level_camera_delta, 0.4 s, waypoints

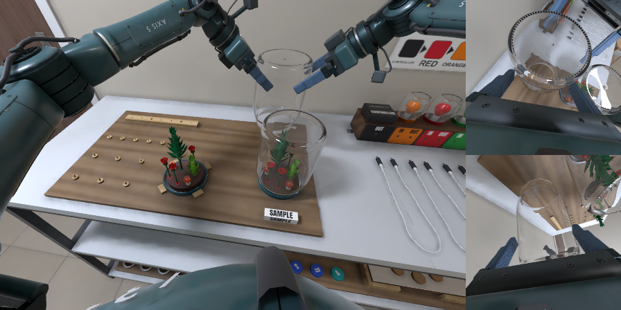R 186 222 507, -61 72 32, -45 1 -89, 110. L 73 221 524, 68 72 12, 16 1 -99, 110. Base. Head 10 45. Camera 1295, 0 70 71, 100 0 0

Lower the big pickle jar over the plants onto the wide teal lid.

R418428478501499503500 L445429474500500497500 B500500500 E502500
